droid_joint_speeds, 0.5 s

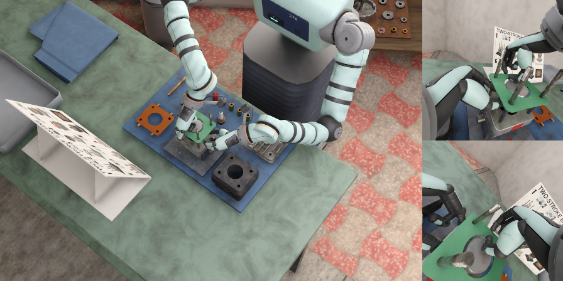R joints 120 34 -98 75 -121 74 -128, 644 -5 159, -1 0 -100, 100 0 -1, 5, tips 15 25 91, 15 49 92, 5 37 59. L joints 49 22 -9 100 73 -76 78, 606 42 146, 0 -87 -50, -100 0 0, 10, tips 13 -23 104, 13 -55 105, 5 -36 62. Torso joints 178. Base. Camera 1276 623 1719, -37 -31 -87, -62 79 -2

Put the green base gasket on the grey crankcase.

[0.00, 0.00, 0.00, 0.00, 0.00, 0.00, 0.00, 0.86, -0.001, -0.014, 0.000, -0.001, 0.015, 0.003, 0.000, 0.000, 0.000, 0.00, 0.00, 0.00, 0.00, 0.00, 0.00, 0.00, 0.87, 0.000, 0.000, 0.000, 0.000, 0.000, 0.000, 0.000, 0.000, 0.000, 0.000, 0.000, 0.000, 0.000]
